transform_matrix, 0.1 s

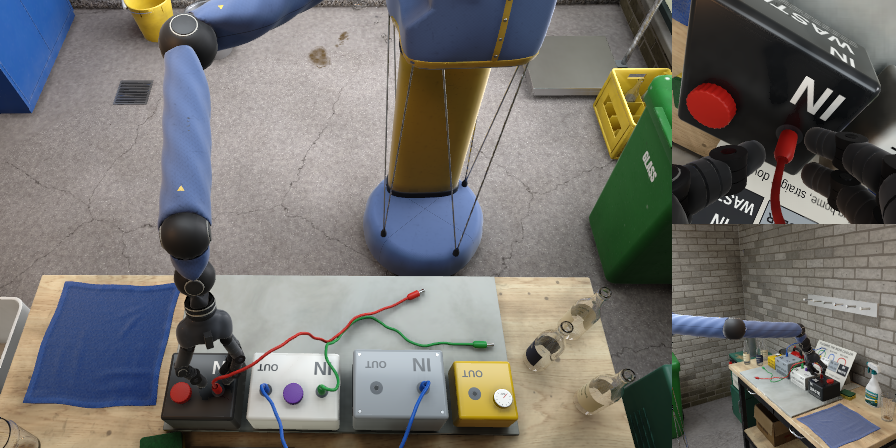R 991 -667 163, 46 -1 -89, -35 92 -19, 29, tips 0 -26 176, 15 25 178, -15 25 178. Base. Camera 1317 -384 1283, -53 -1 -85, 2 100 -2
matrix: -0.816 -0.351 0.459 0.991 -0.401 0.916 -0.012 -0.667 -0.416 -0.194 -0.888 0.163; gripper: 0.029; thumb: 0.000 -0.026 0.176; index: 0.015 0.025 0.178; middle: -0.015 0.025 0.178
base: 0.000 0.000 0.000

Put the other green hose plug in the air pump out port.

matrix: -0.817 -0.353 0.456 0.971 -0.402 0.916 -0.011 -0.667 -0.414 -0.192 -0.890 0.167; gripper: 0.028; thumb: 0.000 -0.027 0.177
